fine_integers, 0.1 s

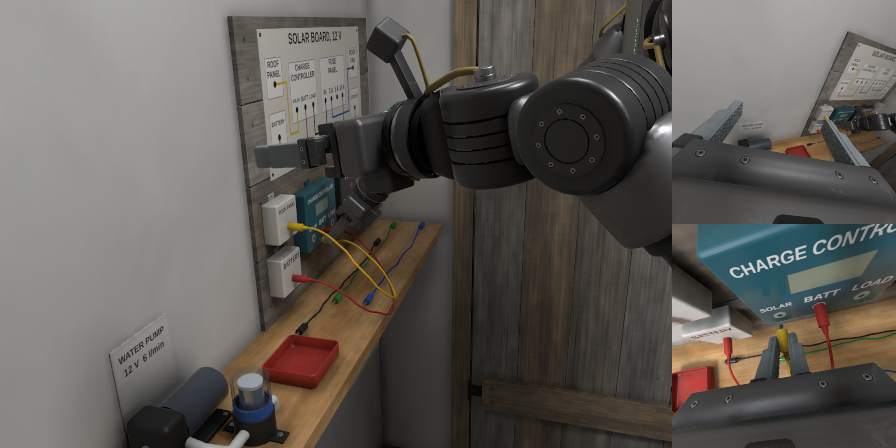R 661 -110 144, 64 2 -76, 1 -100 -3, 14. L 448 430 447, 90 -41 -15, -41 -91 -1, 110. Base. Camera 210 959 553, 36 -88 -31, -93 -36 -6
66108,-10980,14427,-29265,31,-10691,1363,44841,43012,44664,21450,-4701,18471,11000,0,0,0

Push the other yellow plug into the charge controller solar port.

66749,-11087,14513,-29268,41,-10691,33,44824,43006,44673,21450,-4705,18474,11000,-6,0,0
